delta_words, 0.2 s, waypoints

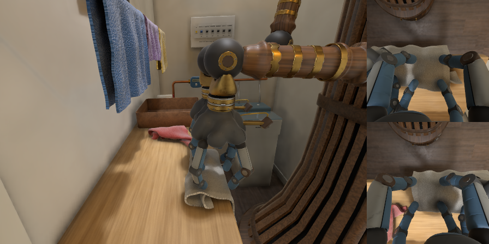R 81 311 534, 1 100 1, -71 1 -70, 78, tips 0 -49 179, 49 0 179, 0 49 179, -49 0 179. L 74 303 400, -3 100 2, 70 3 -72, 78, tips 0 49 179, 49 0 180, 0 -48 179, -49 0 179. Base. Camera 1202, -1 36 93, 100 3 0

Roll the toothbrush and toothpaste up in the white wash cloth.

R down 2 tipright 1 open 5t500500500i501501500m501504502r500500499 L right 2 down 8 tipnear 1 tipright 1 open 10t500500500i500500499m502490504r501500500 B500500500
